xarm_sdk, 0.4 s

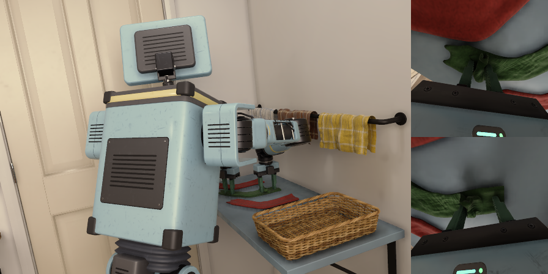R 570 -128 817, -2 1 -100, 77 -64 -2, 56. L 502 40 816, 1 0 -100, -12 -99 -1, 26. Base. Camera -815 -684 1352, 84 52 -17, 50 -85 -13
right.set_servo_cartesian([570.5, -127.7, 817.0, -178.9, 0.5, 50.3])
right.set_gripper_position(433)
left.set_servo_cartesian([501.8, 39.8, 816.0, -179.7, -0.3, -6.8])
left.set_gripper_position(198)
base.move(0.0, 0.0, 0.0)

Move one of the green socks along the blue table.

right.set_servo_cartesian([570.7, -127.8, 816.4, -179.1, 0.4, 50.4])
left.set_servo_cartesian([502.1, 47.4, 813.1, -179.8, -0.3, -6.8])
left.set_gripper_position(281)
